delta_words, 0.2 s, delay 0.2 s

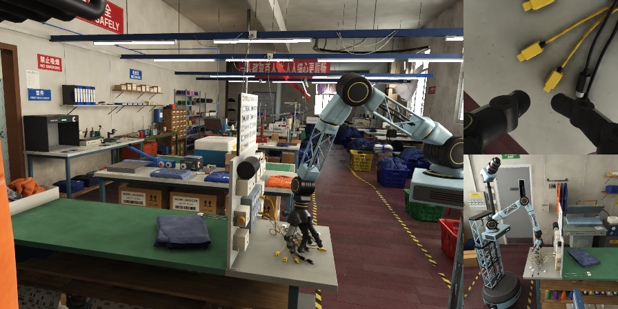R 307 629 1389, -8 98 -17, 80 16 57, 22, tips 0 -24 176, 30 125 157, 0 22 178, -30 124 157. Base. Camera 702, 0 15 99, 100 -3 0

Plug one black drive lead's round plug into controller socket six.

R right 32 down 21 away 33 tipaway 4 tipright 1 open 1t500500500i500500500m500500500r500500500
